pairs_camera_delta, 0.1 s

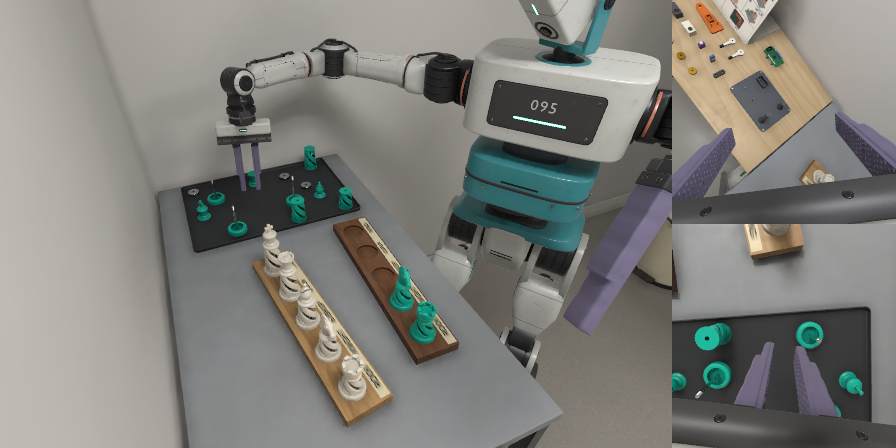R -223 -103 1058, 2 87 49, -98 10 -14, 26. L 261 98 331, -41 89 21, -91 -39 -13, 128. Camera 1506, -1 -79 -62

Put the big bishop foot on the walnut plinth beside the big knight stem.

R: position x=-40 y=-18 z=+28 rotation rx=-0.7 ry=+15.8 rz=+13.1 | L: position x=+0 y=+0 z=+0
